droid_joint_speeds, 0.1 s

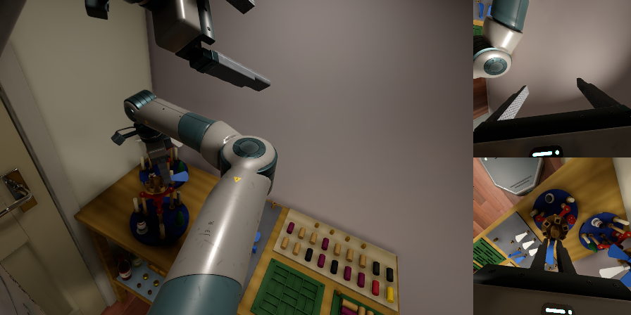R joints 94 -15 -94 77 -94 92 -57, 538 218 1025, 15 -9 -98, 51 86 -1, 22. L joints 135 18 -76 117 77 -94 46, 518 -38 1504, 87 -20 -44, 46 65 61, 128. Torso joints 765. Base. Camera 163 -259 1610, 66 40 -63, 60 -79 12

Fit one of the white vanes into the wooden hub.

[0.08, 0.00, 0.07, -0.01, 0.06, 0.06, -0.02, 0.79, 0.00, 0.00, 0.00, 0.00, 0.00, 0.00, 0.00, 0.00, 0.001, 0.000, 0.000, 0.00]
